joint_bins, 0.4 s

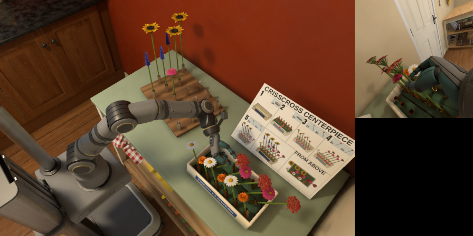R joints 29 37 8 78 107 -80 15, 459 -387 208, 32 -86 -40, -95 -28 -15, 7, tips 13 26 104, 13 54 106, 6 37 60. Torso joints 540. Base. Camera 51 -544 1017, 39 43 -81, 74 -68 -1

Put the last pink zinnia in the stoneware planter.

120 104 133 157 133 118 138 35 128 125 128 128 130 128 128 128 129 128 128 128 128
